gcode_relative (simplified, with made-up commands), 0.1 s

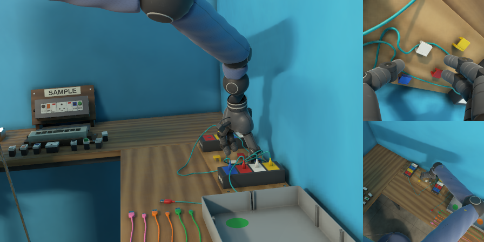R 872 -78 42, 13 30 -95, -33 91 24, 69, tips 0 -46 175, 15 46 177, -15 46 177. Base. Camera 338 -1481 537, 23 94 -24, 96 -26 -6

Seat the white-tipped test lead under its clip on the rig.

G91 G1 X5.8 Y-1.0 Z0.4 A0.0 B0.0 C0.0 S71.7
